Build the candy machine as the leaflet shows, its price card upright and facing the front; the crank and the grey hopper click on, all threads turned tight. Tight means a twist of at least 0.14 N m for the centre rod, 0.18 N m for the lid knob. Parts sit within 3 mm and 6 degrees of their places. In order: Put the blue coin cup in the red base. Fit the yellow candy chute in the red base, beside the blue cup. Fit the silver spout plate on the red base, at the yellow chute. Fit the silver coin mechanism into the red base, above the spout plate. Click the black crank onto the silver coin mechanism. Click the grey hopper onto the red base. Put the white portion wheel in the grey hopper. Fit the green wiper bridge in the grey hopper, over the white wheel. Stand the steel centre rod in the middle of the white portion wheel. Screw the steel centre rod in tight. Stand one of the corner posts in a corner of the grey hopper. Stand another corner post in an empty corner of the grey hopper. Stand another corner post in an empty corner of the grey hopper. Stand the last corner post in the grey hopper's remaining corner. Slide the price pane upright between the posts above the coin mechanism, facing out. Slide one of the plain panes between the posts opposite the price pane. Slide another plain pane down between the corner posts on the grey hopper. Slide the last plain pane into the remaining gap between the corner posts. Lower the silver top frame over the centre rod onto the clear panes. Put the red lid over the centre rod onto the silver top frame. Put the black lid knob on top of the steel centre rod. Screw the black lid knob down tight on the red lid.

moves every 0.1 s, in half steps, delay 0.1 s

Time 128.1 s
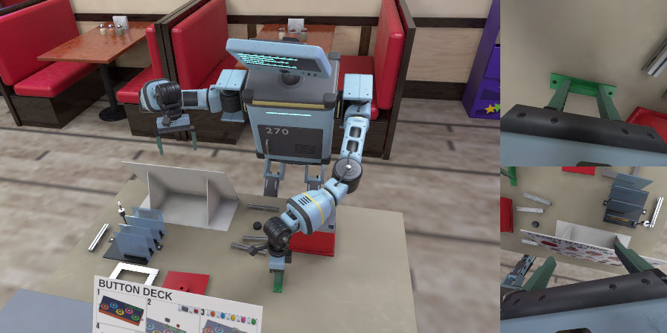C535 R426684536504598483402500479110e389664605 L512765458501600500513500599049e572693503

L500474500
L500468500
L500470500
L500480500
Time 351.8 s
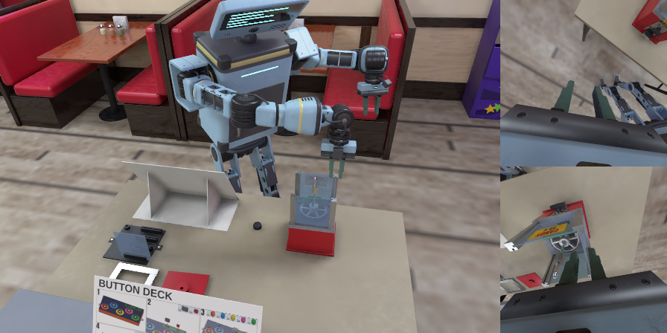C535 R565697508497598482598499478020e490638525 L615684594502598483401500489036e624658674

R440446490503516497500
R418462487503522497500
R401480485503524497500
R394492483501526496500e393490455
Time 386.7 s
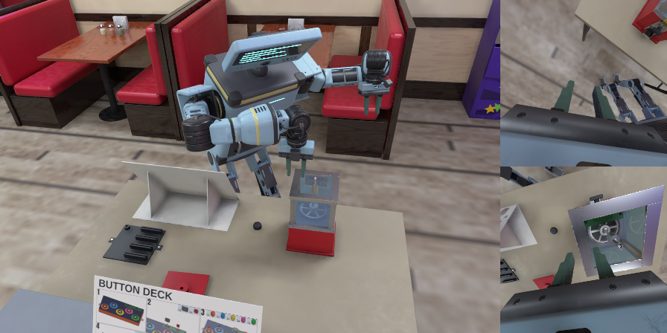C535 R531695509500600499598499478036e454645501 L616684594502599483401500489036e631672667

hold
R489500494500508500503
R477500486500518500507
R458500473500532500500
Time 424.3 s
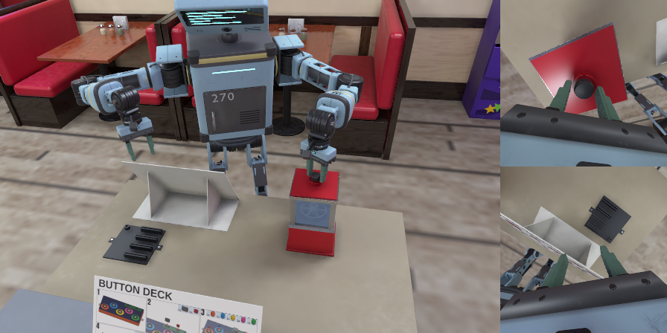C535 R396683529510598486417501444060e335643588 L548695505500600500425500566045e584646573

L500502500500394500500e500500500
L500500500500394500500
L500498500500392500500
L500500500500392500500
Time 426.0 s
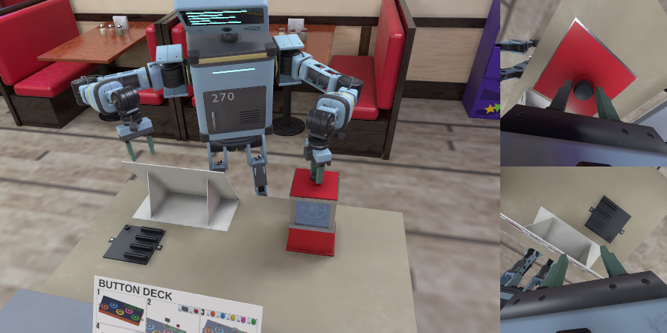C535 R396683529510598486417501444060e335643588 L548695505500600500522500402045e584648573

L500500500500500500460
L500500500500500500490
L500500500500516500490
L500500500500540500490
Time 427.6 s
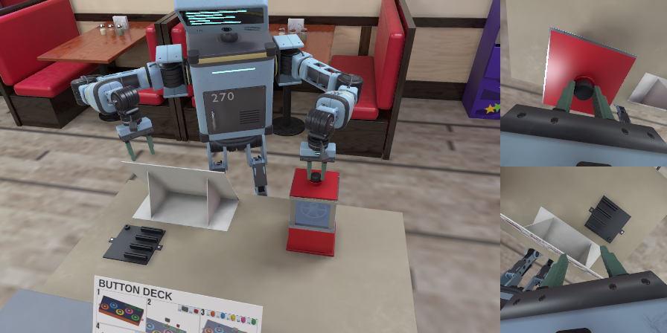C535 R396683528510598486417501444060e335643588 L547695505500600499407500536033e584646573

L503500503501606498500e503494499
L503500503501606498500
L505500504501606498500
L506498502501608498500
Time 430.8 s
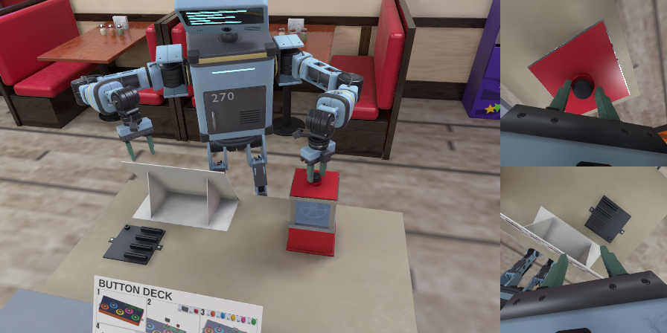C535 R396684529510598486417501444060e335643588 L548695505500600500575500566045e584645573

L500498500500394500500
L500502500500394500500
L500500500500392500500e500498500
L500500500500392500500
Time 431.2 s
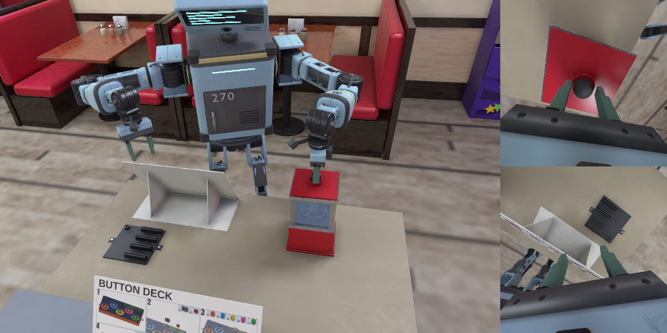C535 R396683529510598486417501444060e335643588 L548695505500600500505500600045e584646573

L500498500500394500500
L500500500500394500500
L500500500500392500500e500498500
L500500500500392500500
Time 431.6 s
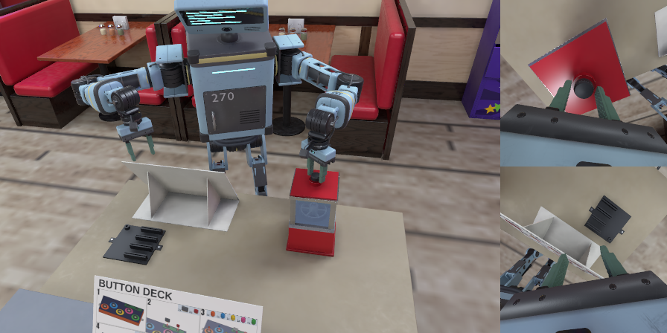C535 R396683529510598486417501444060e335643588 L548695505500600500432500573045e584646573

L500500500500394500500
L500500500500394500500
L500500500500394500500e502500501
L500500500500392500500
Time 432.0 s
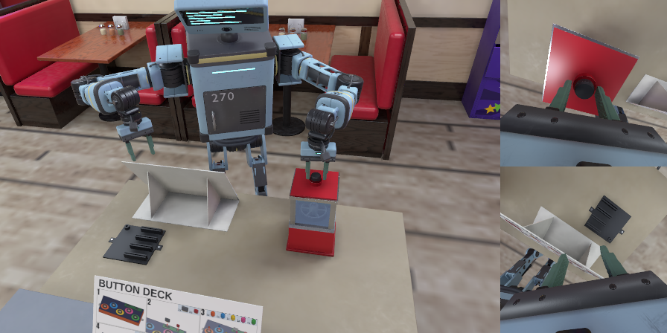C535 R396683529510598486417501444060e335643588 L548695505500600500400500502045e584646573

L500500500500392500500
L500498500497392501500
L500500500499394502500e501500503
L500502500500394500500
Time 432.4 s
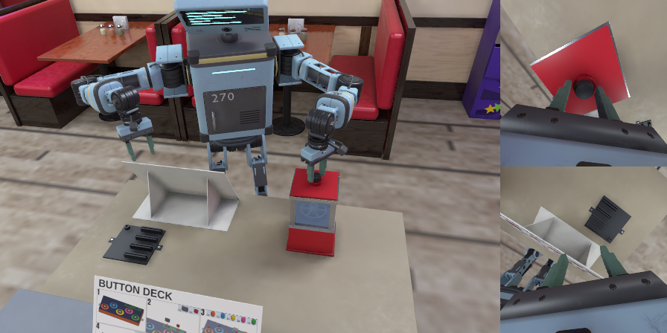C535 R396683529510598486417501444060e335643588 L548695505500600499429500430045e584647573

L498500499500392500500
L499502502500402500500
L500498500500420500500e502498501
L500500500500446500500
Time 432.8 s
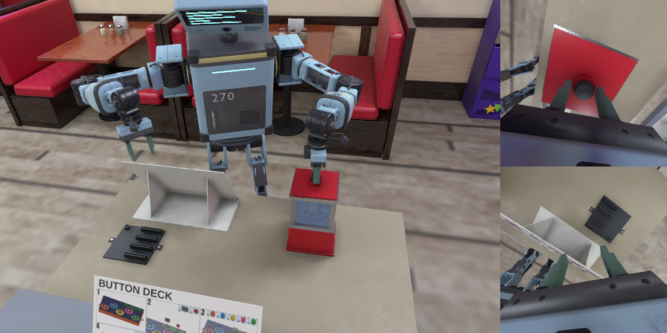C535 R396684529510598486417501444060e335643588 L547695505500600500498500400045e584648573

L500500500500476500500
hold
L501500498500500500500
L501500498500500500460
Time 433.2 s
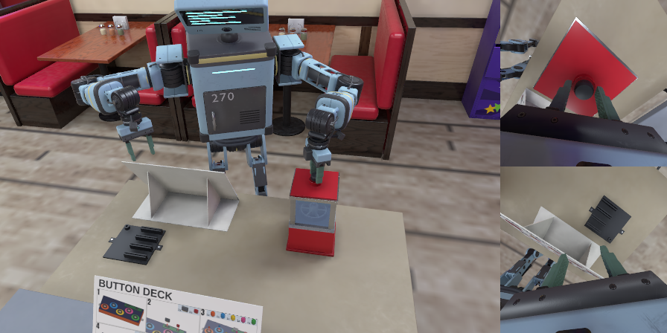C535 R396683529510598486417501444060e335643588 L547695505500600500522500402045e584647573

L500500500500500500460
L500500500500500500461
hold
L500500500500514500500
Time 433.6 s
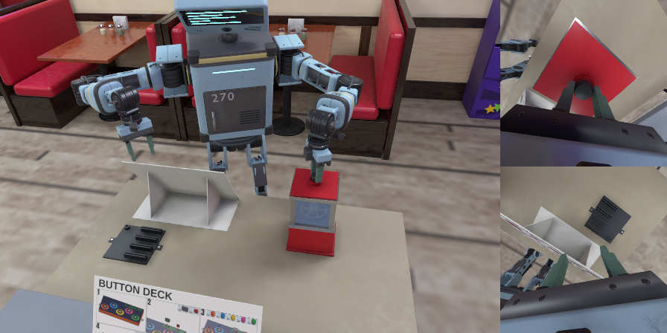C535 R396683529510598486417501444060e335643588 L548695505500600500522500403033e584647573

L500500500500540500500
L500500500500568500500
L499500502500590500500
L499500502500602500500e502492501
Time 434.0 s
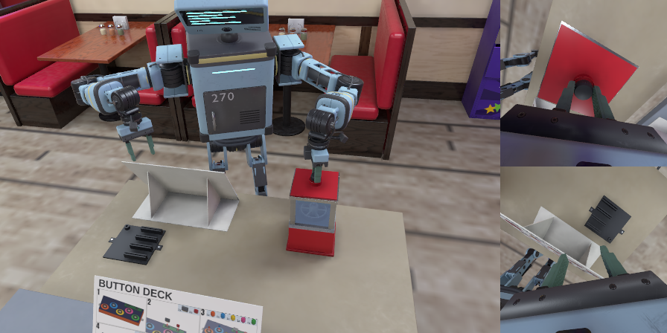C535 R396683529510598486417501444060e335643588 L548695505500600500495500400033e584648573

L499500502500606500500
L499500502500608500500
L499500502500608500500
L501500503500608500500
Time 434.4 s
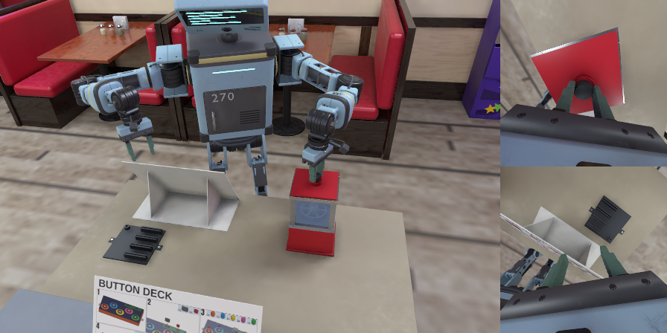C535 R396683529510598486417501444060e335643588 L547695505500600499426500432033e584647573

L501500503500608500500e502492501
L501500503500608500500
L501500503500606500500
L501498503501606498500
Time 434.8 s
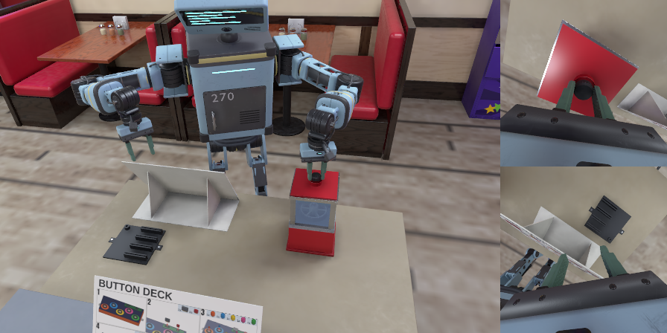C535 R396683529510598486417501444060e335643588 L547695505500600499400500506033e584646573

L503498503501608498500e502494501
L503498503500608500500
L503498503501606498500
L503498503501606498500
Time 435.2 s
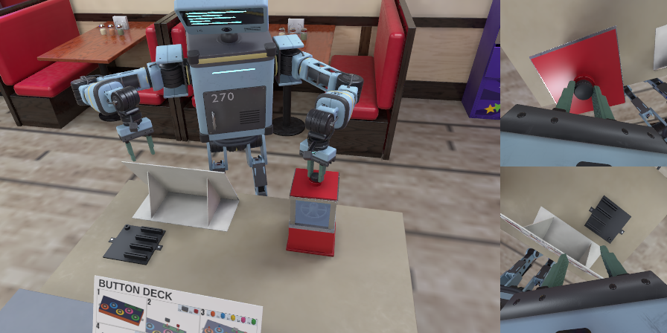C535 R396684529510598486417501444060e335643588 L547695505500600499442500582033e584646573

L504498501501606498500e502492501
L504498501501608498500
L506498502501608498500
L504498501500606500500
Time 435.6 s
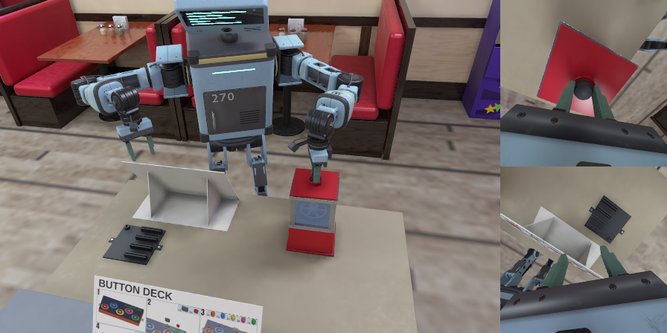C535 R396684529510598486417501444060e335643588 L547695505500600500509500600033e584645573

L504498501500606500500e501492503
L504498499500606500500
L504498499500606500500
L504498499498608499500
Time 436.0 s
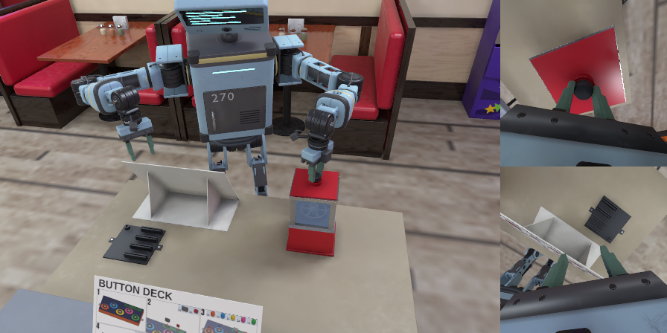C535 R396683529510598486417501444060e335643588 L547695505500600500577500564033e584644573

L504498499498606499500e502494501
L503498499500596500500
L503498499500580500500
L503498499498554499500
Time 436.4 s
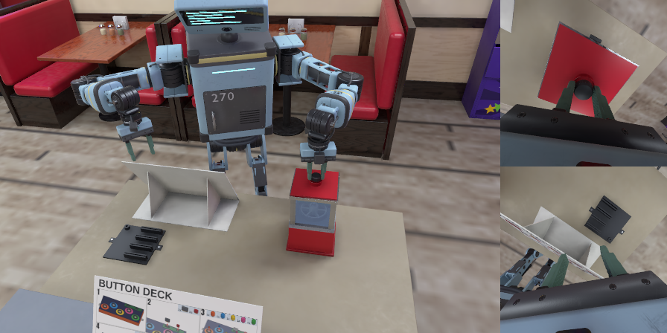C535 R396683529510598486417501444060e335643588 L547695505500600500600500492033e584644573

L503498499498524499500
hold
hold
L501498498500500500512
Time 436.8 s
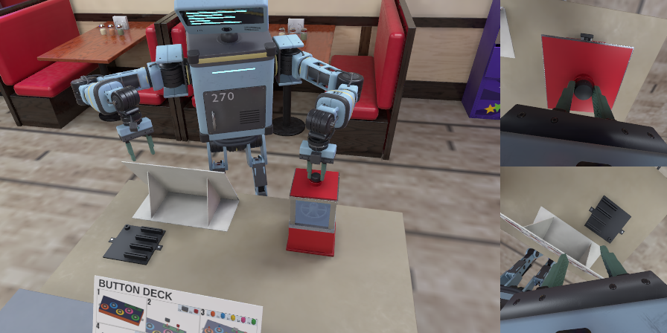C535 R396683529510598486417501444060e335643588 L547695505500600500595500468033e584645573

hold
hold
hold
L499500502500496500500
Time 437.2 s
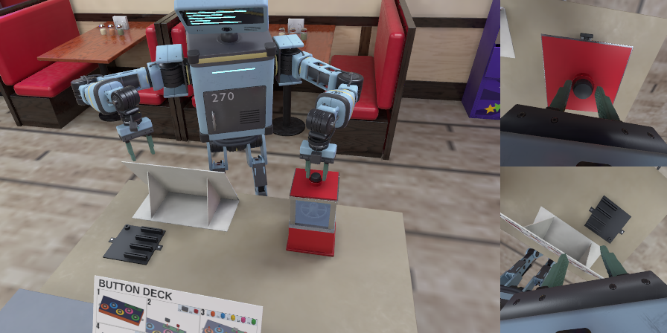C535 R396683529510598486417501444060e335643588 L548695505500600500595500468045e584644573

L499500502500474500500
L500500500500446500500
L500500500500420500500e500496500
L500500500500402500500
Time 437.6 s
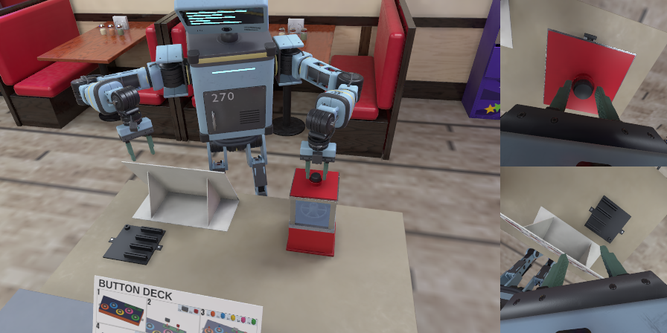C535 R396683529510598486417501444060e335643588 L547695505500600500599500487045e584645573

L500500500500394500500
L500502500500392500500
L500500500500394500500e501498498
L500498500500394500500
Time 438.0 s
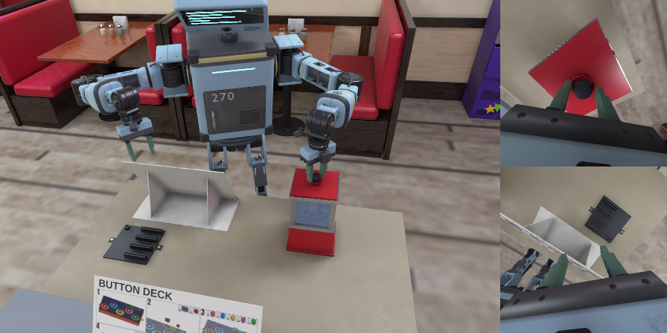C535 R396684529510598486417501444060e335643588 L547695505500600500581500559045e584645573

L500498500500394500500
L500500500500392500500
L500500500500392500500e498498499
L500500500500392500500
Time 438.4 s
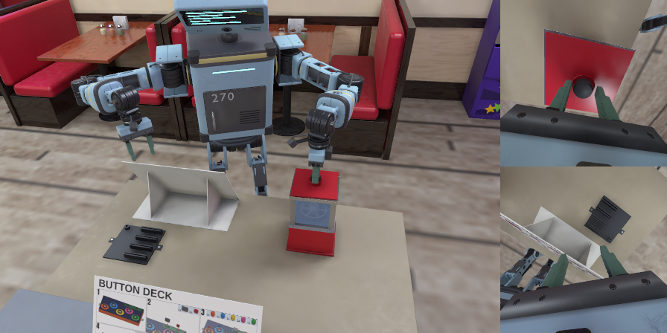C535 R396683529510598486417501444060e335643588 L547695505500600500515501599045e584645573

L500498500500394500500
L500502500500394500500
L501500498500394500500e500498500
L500500500500392500500
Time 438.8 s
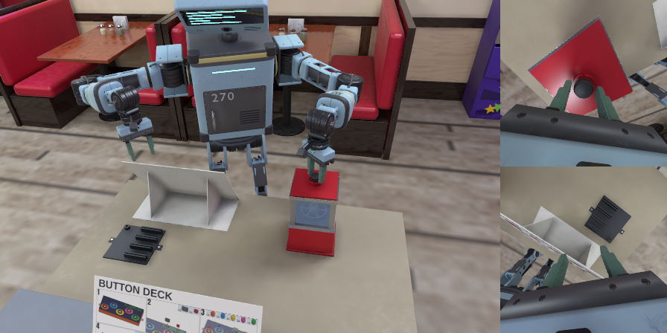C535 R396684529510598486417501444060e335643588 L548695505500600499439501580045e584646573

L500498500500392500500
L500500500500394500500
L500500500500394500500e502500501
L500500500499392502500
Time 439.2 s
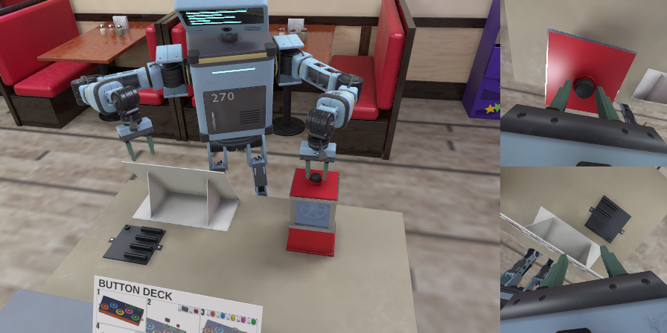C535 R396683529510598486417501444060e335643588 L548695505500600500401500512045e584646573

L500500500499392502500
L500500500500394500500
L499500502500394500500e498498499
L500500500500392500500
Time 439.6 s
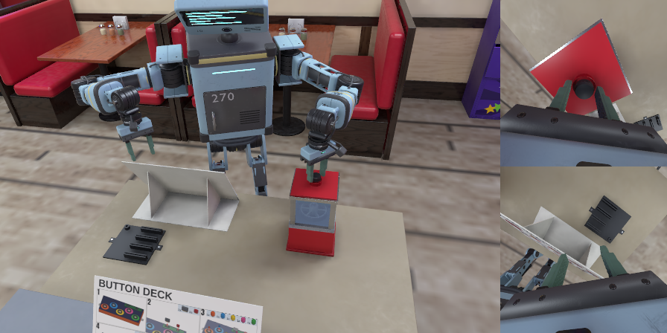C535 R396683529510598486417501444060e335643588 L548695505500600500422500438045e584647573

L500498500500392500500
L500504500500396500500
L500500500500412500500e502500501
L500498500500432500500
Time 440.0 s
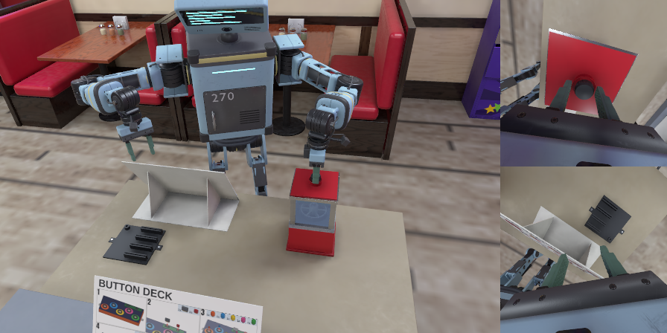C535 R396684529510598486417501444060e335643588 L548695505500600500489500401045e584648573

L500500500500460500500
hold
L500500500
L500498500498500499460
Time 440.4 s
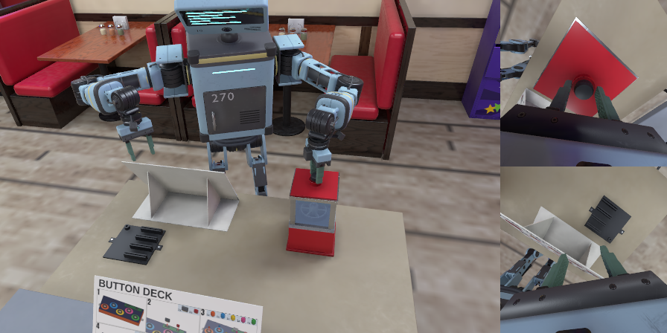C535 R396683529510598486417501444060e335643588 L548695505500600500522500403045e584648573

L500498500500500500460
L500500500500502500461
hold
L500500500500504500500
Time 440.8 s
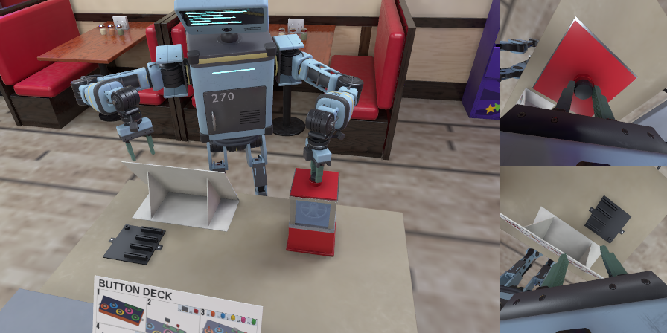C535 R396683529510598486417501444060e335643588 L547695505500600499522499402033e584648573

L500500500500526500500
L500500500500554500500
L500500500500580500500
L499500502500598500500e500492500
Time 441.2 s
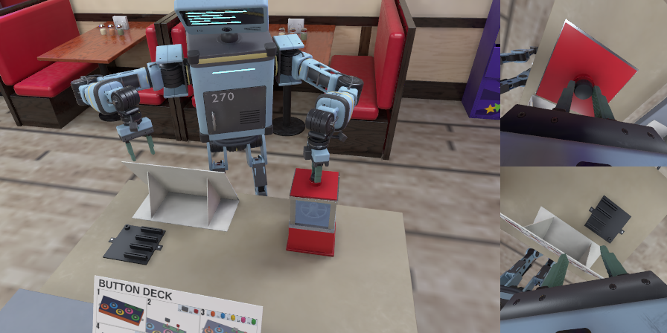C535 R396683529510598486417501444060e335643588 L548695505500600499502499400033e584648573

L499500502500604500500
L499500502500606500500
L499500502501608498500
L501500503501608498500e501494498
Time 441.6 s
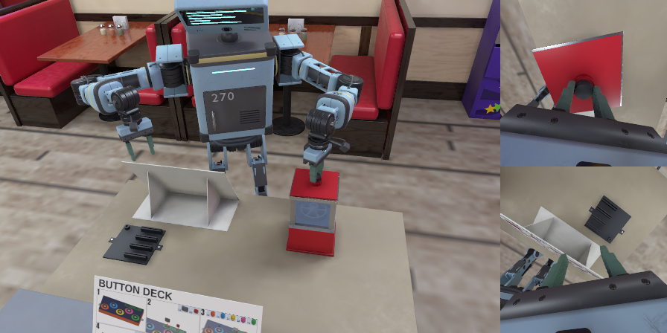C535 R396684529510598486417501444060e335643588 L547695505500600499434499425033e584647573

L501500503500608500500
L501500503501608498500
L501500503501606498500
L501500503501606498500e500492500
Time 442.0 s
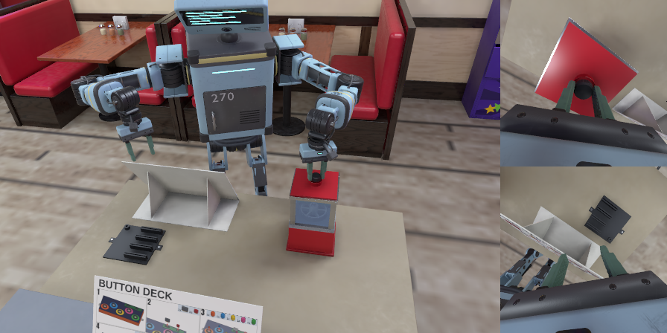C535 R396684529510598486417501444060e335643588 L547695505500600499400500496033e584646573

L503500503501606498500
L503500503501606498500
L503500503501608498500
L503500503501608498500e502494501
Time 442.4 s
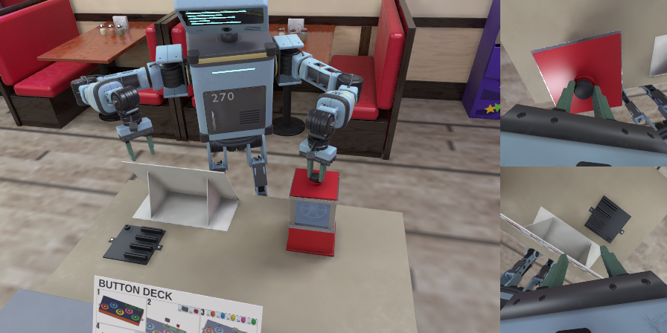C535 R396684529510598486417501444060e335643588 L547695505499600499427500568033e584646573

L504500501501606498500
L504500501499606497500
L504498501499608497500
L504498501499608497500e502492501
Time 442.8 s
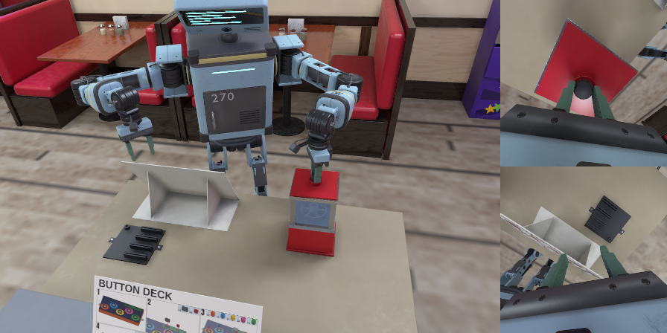C535 R396684529510598486417501444060e335643588 L547695505499600500498500600033e584645573

L504498501498606499500
L504498501500606500500
L504498499500608500500
L504498499500608500500e502494501
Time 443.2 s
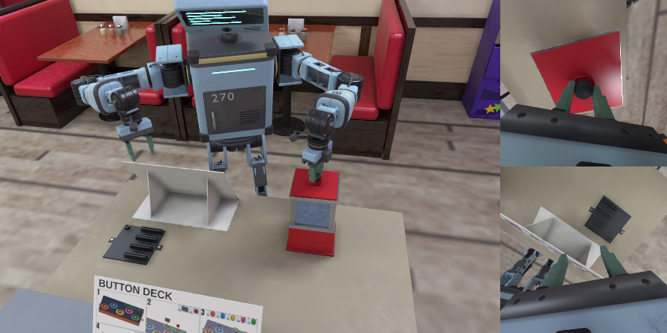C535 R396683529510598486417501444060e335643588 L547695505500600500570500571033e584645573

L503498499500606500500
L503498499500602500500
L503498499500588500500
L502498501500570500500
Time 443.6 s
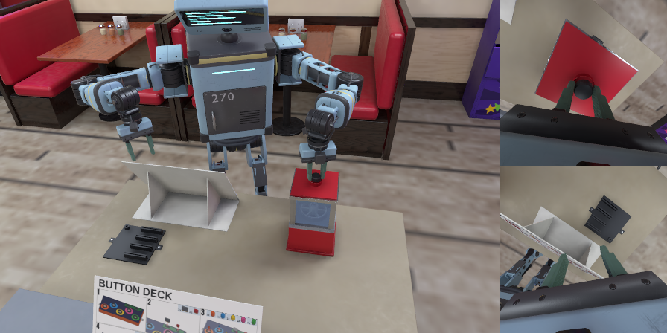C535 R396683529510598486417501444060e335643588 L547695505500600500600500500033e584645573

L502498501500540500500
hold
hold
hold
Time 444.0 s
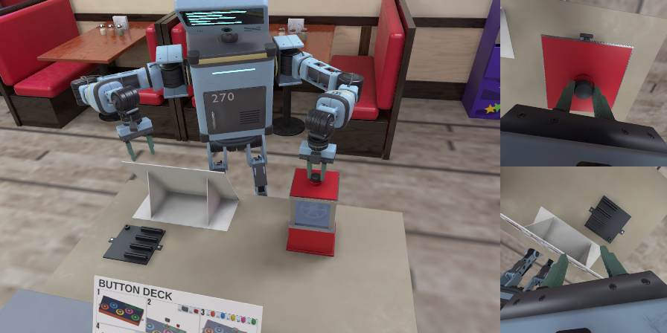C535 R396683529510598486417501444060e335643588 L547695505500600500595500467033e584645573

L500498500500500500512
hold
L500500500
hold
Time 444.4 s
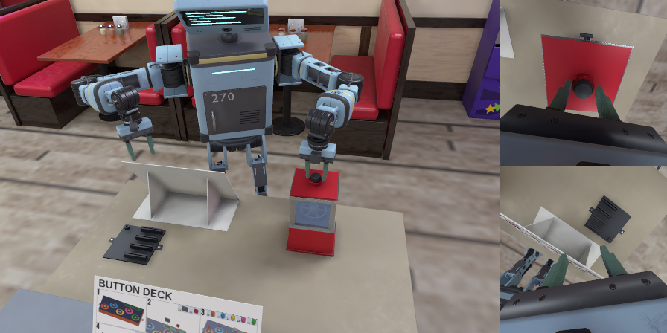C535 R396683529510598486417501444060e335643588 L547695505500600500595500467045e584645573

L500502500500486500500e500494500
L500500500500460500500
L500498500500432500500
L500500500500410500500
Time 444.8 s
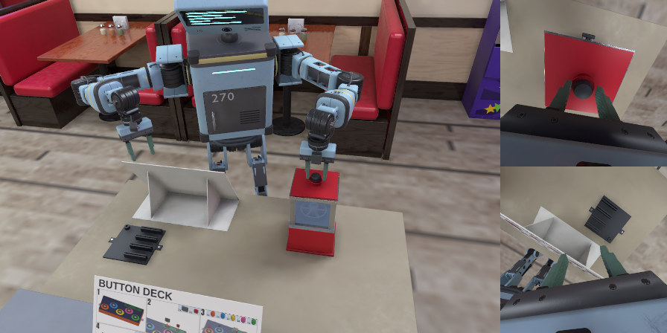C535 R396683529510598486417501444060e335643588 L547695505500600500598500480045e584644573

L500500500500398500500e502498501
L500500500500394500500
L500500500500394500500
L500498500500394500500
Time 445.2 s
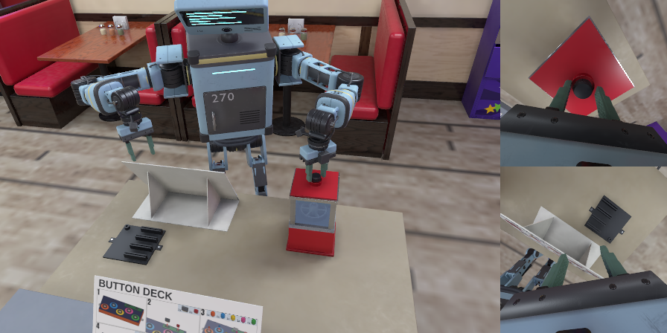C535 R396684529510598486417501444060e335643588 L547695505500600500587500550045e584644573

L500500500500394500500e499498502
L500500500500392500500
L500500500500392500500
L499504502500394500500
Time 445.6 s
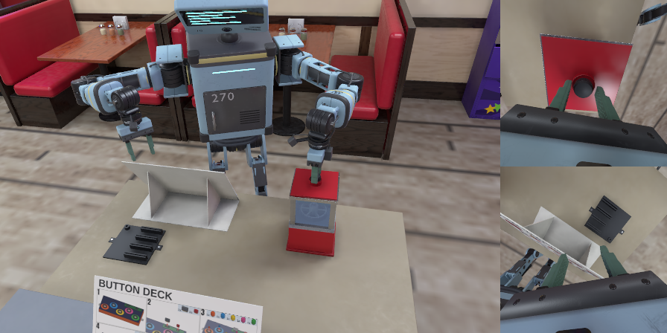C535 R396683529510598486417501444060e335643588 L548695505500600500525500597045e584644573

L500500500500394500500e500500500
L501498498500394500500
L500498500500392500500
L500500500500394500500
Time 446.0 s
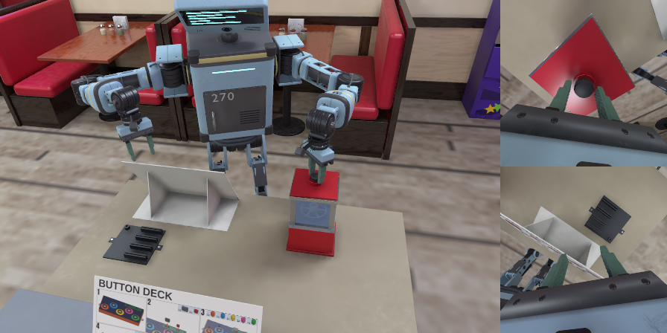C535 R396683529510598486417501444060e335643588 L548695505500600500448500586045e584645573

L500500500500394500500e502498501
L500500500500394500500
L500500500500392500500
L500500500500394500500
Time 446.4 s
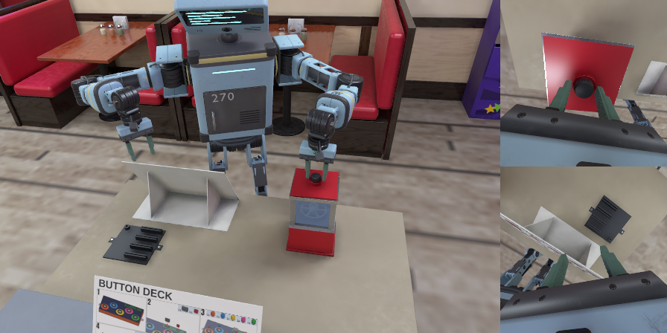C535 R396684529510598486417501444060e335643588 L548695505500600500403500523045e584646573

L500500500500394500500e500500500
L500500500500394500500
L500500500500392500500
L500500500500394500500e500502500
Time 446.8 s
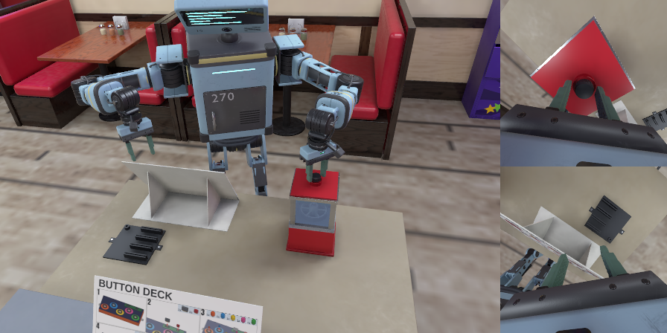C535 R396683529510598486417501444060e335643588 L548695505500600500415500447045e584646573

L500500500500394500500
L500500500500392500500
L500500500498392499500e501502503
L500500500498394499500
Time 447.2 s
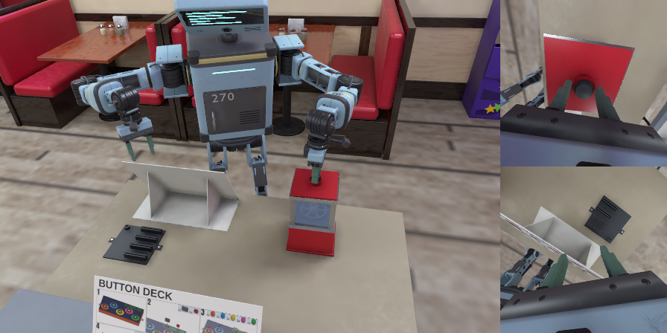C535 R396683529510598486417501444060e335643588 L548695505500600500479500402045e584647573

L500498500499404502500
L500502500499420502500
L500500500500446500500
L499500502500476500500e500494500
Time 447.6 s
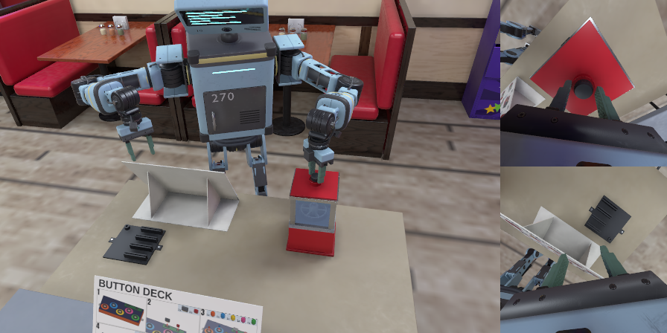C535 R396684529510598486417501444060e335643588 L548695505500600499548500412045e584648573

hold
hold
L500502500500500500460
L501500498500500500460
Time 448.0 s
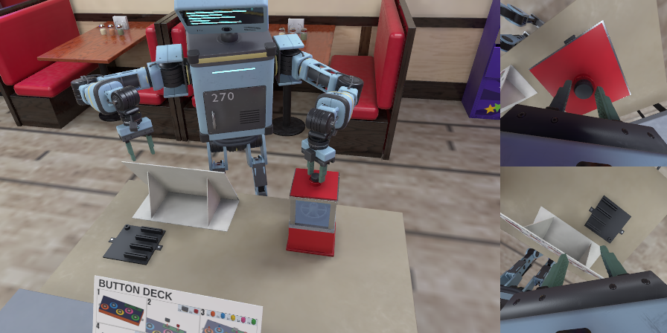C535 R396683529510598486417501444060e335643588 L548695505500600499557500418045e584648573

L501500498500500500464
hold
L500500500500514500500
L500500500500540500500
